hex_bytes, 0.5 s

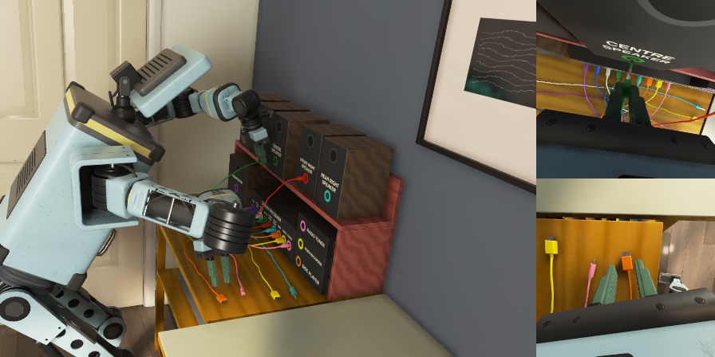R -62 717 1177, 23 93 -29, -78 0 -62, 28. L 27 488 1591, 33 93 16, 41 0 -91, 11. Base. Camera 1537, 3 33 94, 100 -9 0

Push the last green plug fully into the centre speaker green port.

800800800800800800BDC93080A871800800800FFF800800800
